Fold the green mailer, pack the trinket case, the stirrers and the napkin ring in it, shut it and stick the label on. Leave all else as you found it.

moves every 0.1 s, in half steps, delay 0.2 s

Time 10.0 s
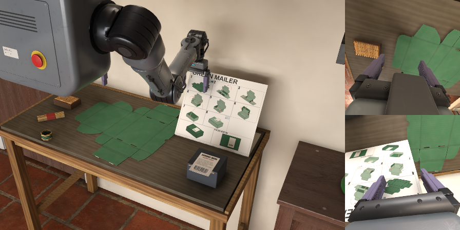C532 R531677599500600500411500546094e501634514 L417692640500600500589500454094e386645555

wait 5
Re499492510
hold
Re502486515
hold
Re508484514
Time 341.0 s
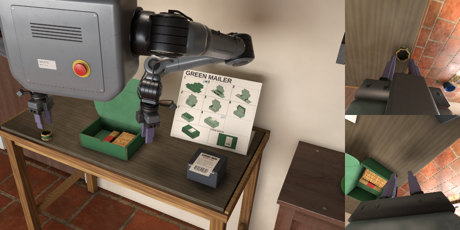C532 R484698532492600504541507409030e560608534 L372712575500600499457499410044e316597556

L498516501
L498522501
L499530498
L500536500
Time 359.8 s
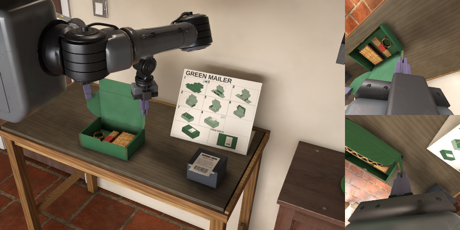C532 R479685558499600509596499526002e520582500 L420685587508600505460499592002e350580581

R471506494509562500500 L512506472507438492500
R470506496512562500500e488518511 L515508473507438492500
R473510493518554499500e490514510 L512512472511446487500
R473516485526542497500e493520504 L506516471517460481500
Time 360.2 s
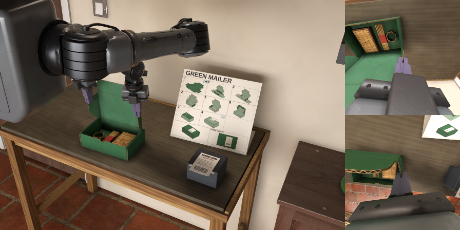C532 R473686556506598516598497479002e519587500 L422686581509598515422497563002e350585581

R475524477534528492500e494536497 L497526467529474479500
R478536469541512483500e490546499 L488538463540488477500
R482542464547502478500e482556501 L485546462543496475500
R484544468547500478500e475560505 L486548467544500477500
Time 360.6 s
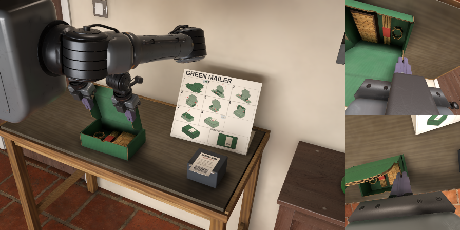C532 R468690553518592535588501452002e517592501 L423690575517592537408501539003e352591580

R486538476538500483500 L488540475537500481500
R491526484527498487500 L490528483527502487500
R496514493516498491500 L493516492515502494500
L499508498
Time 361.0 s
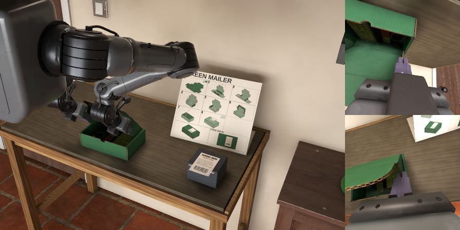C532 R464699546530573562588504453002e512604502 L420698568530572562408504539002e355602577

L501504502500500500500
hold
hold
L500502500500500500528
hold
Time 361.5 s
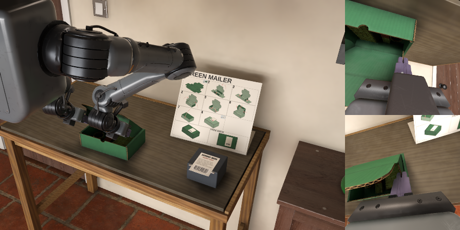C532 R464700546532569565588503454002e510606504 L419700567531569566408504540002e358603576

hold
hold
hold
hold
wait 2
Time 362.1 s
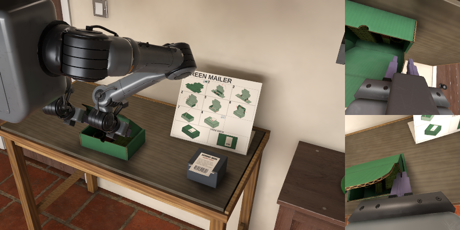C532 R464700546532569565589503454002e510606504 L419700567531569565408504540030e358603576

L499496498
L498492492
L489486488
L477480488498500501500
L460478498497500502500
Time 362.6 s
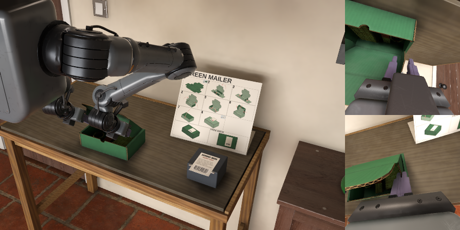C532 R464700546532569565588503454002e510606504 L419699567531569565408504540030e357604576

L444482511494500501500
L445486517489500497500
L461486516483498494500e509386520
L471484510478496490500e430430510
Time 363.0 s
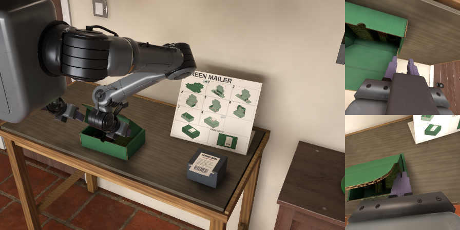C532 R464700546532569565588503454002e510606504 L410695566531571563408504540030e350599578

L475480505473494485500e356476502
L485466502461490476500e322492482
L499452494448486465500e326496457
L513446486445478465500e364502456
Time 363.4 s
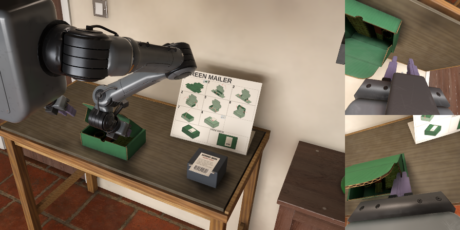C532 R464700546532569565588503453002e510606504 L403691568535578553408517535030e337583580

L521448476446468471500e412518463
L532448470448460477500e457518481
L538450467450456480500
L546454467451452487500
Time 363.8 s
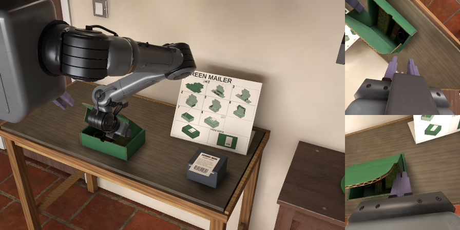C532 R464700546532569565588503453002e510606504 L405680565548583528413549506030e308584572

L553462468454452492500
L565476468459448500500
L574488469463446507500e636482540
L583494471467444512500e653484530
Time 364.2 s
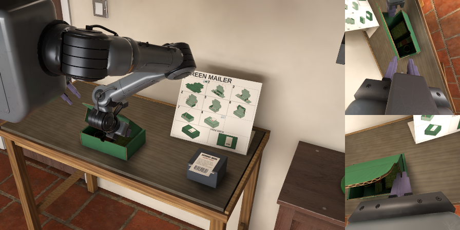C532 R464700546532569565588503453002e510606504 L415670558550585514425551458030e314583575

L580498475473444513500e652488512
L570506478482450517500e645492500
Re501498502 L555516483490462522500e631492487
L533526488499476523500e615488480
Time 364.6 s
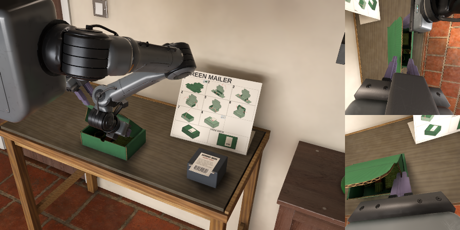C532 R464700546532569565588503453002e510606504 L432668552539592511448531421030e345580581

L510532494508490526500e597490477
L499526494510498522500e574494476
L498518492510498517500
L496512493507500512500e544494484
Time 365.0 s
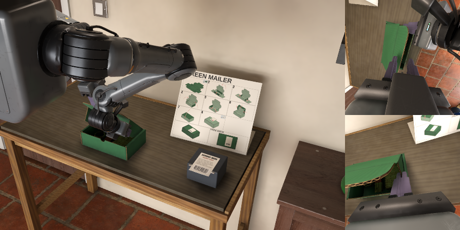C532 R464700546532569565588503453002e510607503 L440674549519597515460522411030e371578577

L498508497503500505500e525488491
L497502499501500502500
hold
hold
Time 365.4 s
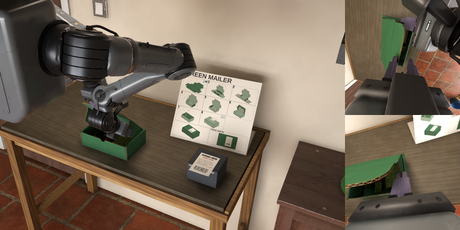C532 R464700546532569565588503453002e510606504 L439677548510597521458523412030e380577573

hold
R500500500501500502540
R500500500501500502540
R500500500500500500540
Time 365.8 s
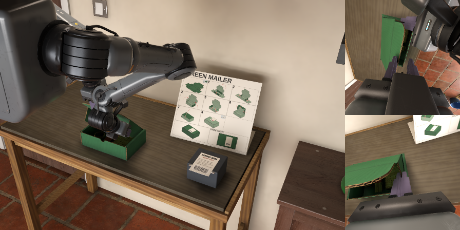C532 R464700546532569565588503453002e510606504 L439677548510597521458523412030e381576573

R500500500500500500540
R500500500501500502538
R500498500
hold
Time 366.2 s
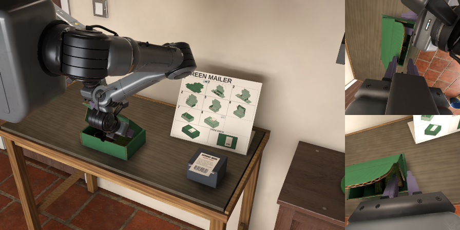C532 R464700546532569565588503454033e510606504 L439677548510597521458523412030e381576573

L500502500
R499500498
R496496493500502500500
R496488489 L500500500
R505482476500504500500
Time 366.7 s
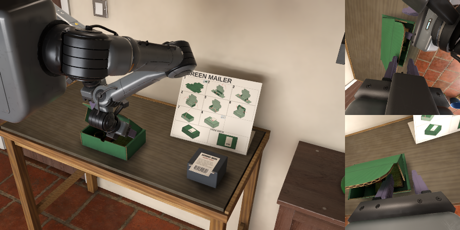C532 R464700546531569565588504454050e510605504 L439677548510597521458523412030e381576573

R519478469498504501500
R540482466494502501500
R558488476490500503500
R567496501483498507500e526376522
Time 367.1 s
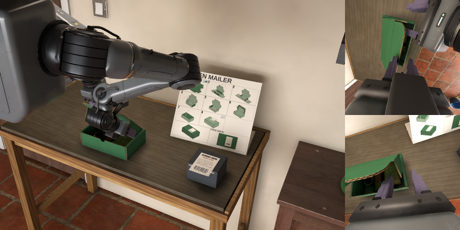C532 R466696541532570564587504451050e515611495 L439677548510597521458523412030e381576573

R566502531474498510500e536400495 L500500500
R560506560467496514500e537452465 L498504497
R548510581462494517500e521484476 L495512491
R528518590462496517500e485494522 L490526483498504501500
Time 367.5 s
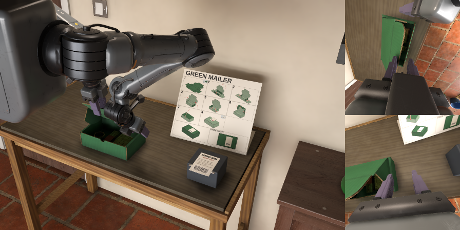C532 R479695541529579554587502452050e523591496 L439677548510597521458523412030e381577573

R507524593463498519500 L484538477
R484530592466498517500 L481546471500502500500
R468534585469500515500 L483550470500502500500
R449536573476500514500 L484554472
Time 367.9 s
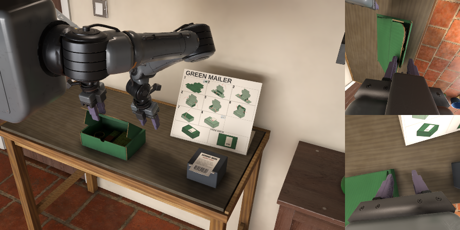C532 R486699560516594530589500454050e521589499 L437682544510597520456522413030e381580573

R436538562483500510500 L486556476
R428540551488500507500 L487556477
R426536544493500504500 L490558483e509536488
R435532532497502502500 L493560488
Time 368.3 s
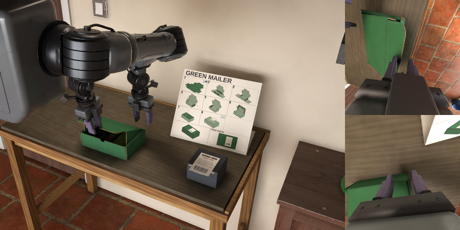C532 R476707577506599512589500455050e500597514 L434693538510597520456522413030e383589571

R447528521 L495558491
R464522509 L497556495
R478514501 L501552502
R490508499 L505544509
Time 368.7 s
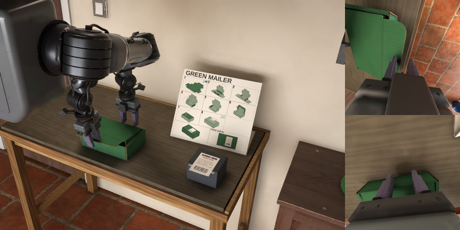C532 R461714584503600507589500454050e481605521 L433706535510597520456522413030e385598569

R497504499 L509534516
L514526524e504508495
L515516531e504496500
L515498531e500488504
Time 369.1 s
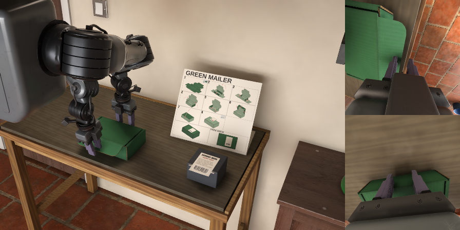C532 R458716584504600508589500454050e477606521 L433716536510597520455522413030e384604567

L514482529e497484506
L514470524
L511464519
R493502492 L510464517
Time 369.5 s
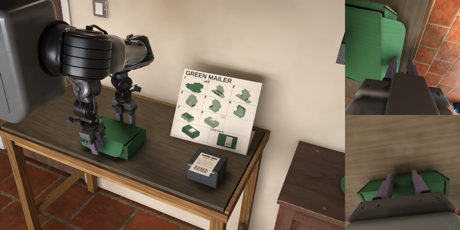C532 R458716585504600509589500454050e478606521 L435716541510598519455521413029e385602567

L510464517
L509464520
L509466520
L510474517
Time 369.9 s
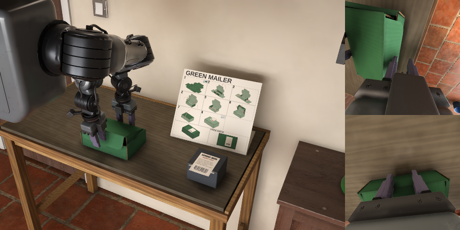C532 R458716585504600509589500454050e478606521 L437709543510598519455521413029e384598569

L509480516
L507488512
L506496510
L506502510
